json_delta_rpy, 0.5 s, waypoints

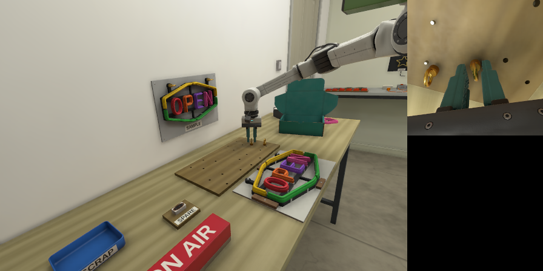R 854 -168 31, 0 0 -100, 87 50 0, 22. Base. Camera 391 653 396, 66 -67 -33, -73 -68 -9

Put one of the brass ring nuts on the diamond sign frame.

{"arm": {"position": {"x": 0.1, "y": 0.2, "z": 0.3}, "rotation": {"roll": -0.4, "pitch": 0.2, "yaw": -0.4}, "grip": 0.00}}
